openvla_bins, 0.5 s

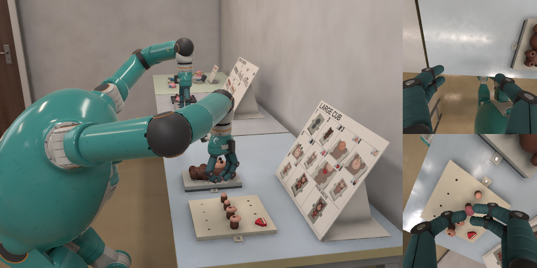R 59 135 1149, 3 94 33, 69 -25 68, 7, tips 0 -14 129, 12 13 131, -12 7 130. L -58 -99 1538, 2 95 32, 14 32 -94, 94, tips 0 56 146, 12 -55 147, -12 -55 147. Base. Camera 596, -2 -95 -32

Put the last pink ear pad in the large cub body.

152 94 203 128 132 130 6 128 128 128 128 128 128 128 128 128 128 128 128 128 128 128 191 128 128 128 128 128 128 128 128 128 128 128 128
